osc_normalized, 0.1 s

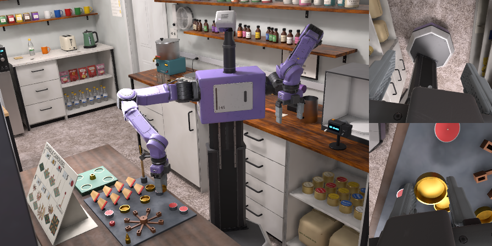R 439 -395 90, 1 0 -100, 91 -42 0, 44. L 424 184 357, 0 0 -100, 25 -97 0, 94. Base. Camera 1908 -370 987, -92 6 -38, 9 99 -7

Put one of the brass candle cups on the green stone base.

[-0.058, -0.130, 0.004, 0.000, 0.000, 0.000, 0.17, 0.000, 0.000, 0.000, 0.000, 0.000, 0.000, -1.00, 0.000, 0.000, 0.000]
